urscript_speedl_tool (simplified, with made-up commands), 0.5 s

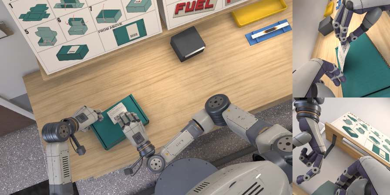R -115 1175 206, -47 53 70, -30 -85 44, 0, tips 15 41 124, 22 52 125, 4 53 125, -12 49 121, -27 50 109. L -231 1207 192, 0 100 0, -73 0 -69, 40, tips 15 -19 124, 23 -74 125, 6 -74 125, -10 -40 66, -21 -39 59. Base. Camera 1332, -1 97 24, 100 1 0

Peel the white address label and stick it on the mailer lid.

right: speedl(in_tool([-0.001, -0.060, -0.003, 0.14, 0.00, 0.00]), a=5)
right: rq_move(255)
right: set_thumb([0.000, 0.000, 0.000])
right: set_index([0.000, 0.000, 0.000])
right: set_middle([0.000, 0.000, 0.000])
right: set_ring([0.000, 0.000, 0.000])
right: set_little([0.000, 0.000, 0.000])
left: speedl(in_tool([0.006, -0.036, 0.006, 0.00, 0.00, 0.00]), a=5)
left: rq_move(149)
left: set_thumb([0.000, 0.000, 0.000])
left: set_index([0.000, 0.000, 0.000])
left: set_middle([0.000, 0.000, 0.000])
left: set_ring([0.000, 0.000, 0.000])
left: set_little([0.000, 0.000, 0.000])
set_base([0.000, 0.000, 0.000])
